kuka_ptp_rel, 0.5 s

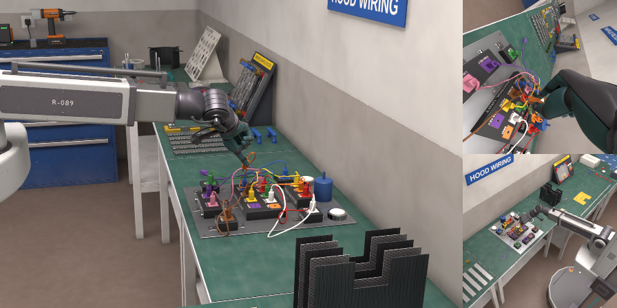R joints -7 83 76 40 -54 -105, 691 170 147, 50 -3 -87, 7 100 0, 0, tips 16 43 123, 15 64 123, 7 33 72, -8 29 64, -17 31 56. Torso joints 698. Base. Camera 429 -1294 678, 14 93 -33, 99 -15 0

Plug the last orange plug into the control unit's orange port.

PTP_REL {A1 8.31, A2 -3.51, A3 54.9, A4 14.70, A5 -14.45, A6 -37.45}
GRIP(0.4)
